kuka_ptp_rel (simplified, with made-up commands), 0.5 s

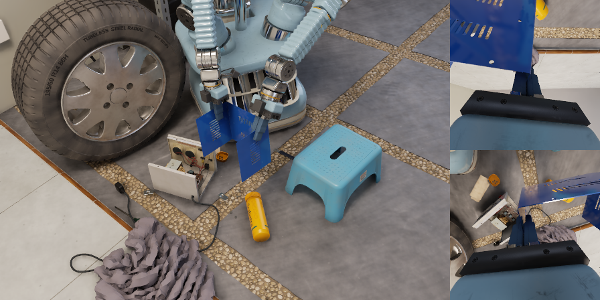R joints -31 31 -45 132 16 15 42, 422 -252 343, 13 3 -99, 91 39 13, 6. L joints -9 65 33 82 -66 27 3, 607 -182 382, 33 -49 -81, 91 39 13, 6. Torso joints 116. Camera 1573 -551 1356, -68 19 -71, 32 95 -6

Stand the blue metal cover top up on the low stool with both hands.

R: PTP_REL {A1 7.98, A2 0.46, A3 24.96, A4 3.69, A5 19.11, A6 -12.42, A7 9.40}
R: GRIP(0.0)
L: PTP_REL {A1 5.28, A2 -2.42, A3 5.36, A4 -1.49, A5 4.04, A6 14.38, A7 -25.85}
L: GRIP(0.4)
